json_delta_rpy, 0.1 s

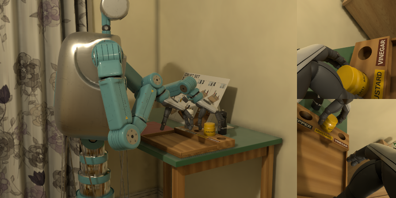R 348 -120 892, 0 0 -100, 100 0 0, 96, tips 15 -12 123, 21 106 124, 4 106 125. L 535 12 849, 2 2 -100, -94 35 -1, 70, tips 15 -4 125, 21 -89 126, 4 -89 125. Base. Camera 15 -1685 1294, 14 98 -17, 99 -14 -1

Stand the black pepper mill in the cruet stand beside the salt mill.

{"left": {"position": {"x": 0.9, "y": 3.1, "z": 17.7}, "rotation": {"roll": 0.0, "pitch": 0.0, "yaw": 0.3}, "grip": 0.66}}
